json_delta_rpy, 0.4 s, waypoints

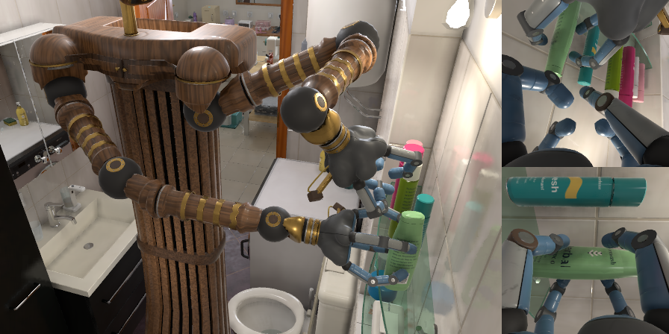R 360 813 108, -4 100 -4, 70 6 71, 75, tips 0 -47 179, 48 0 179, 0 48 179, -49 0 179. L 319 763 231, -36 62 -70, -15 -78 -61, 14, tips 0 0 179, 34 0 132, 0 -34 132, -34 0 132. Camera 1080 697 713, -82 -26 -52, -30 96 0

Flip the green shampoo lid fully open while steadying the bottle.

{"right": {"position": {"x": 0.4, "y": 0.0, "z": -1.0}, "rotation": {"roll": -0.1, "pitch": 0.0, "yaw": -0.1}, "grip": 0.30, "thumb": {"thumb_x": 0.0, "thumb_y": 9.8, "thumb_z": 0.0}, "index": {"index_x": -9.5, "index_y": 0.0, "index_z": 0.0}, "middle": {"middle_x": 0.0, "middle_y": -9.5, "middle_z": 0.0}, "ring": {"ring_x": 9.4, "ring_y": 0.0, "ring_z": 0.0}}, "left": {"position": {"x": 10.4, "y": 15.2, "z": -25.4}, "rotation": {"roll": 0.0, "pitch": -0.4, "yaw": -0.5}, "index": {"index_x": 0.1, "index_y": 0.0, "index_z": -0.1}, "middle": {"middle_x": -0.2, "middle_y": 0.4, "middle_z": 0.2}, "ring": {"ring_x": -0.1, "ring_y": 0.0, "ring_z": -0.1}}}
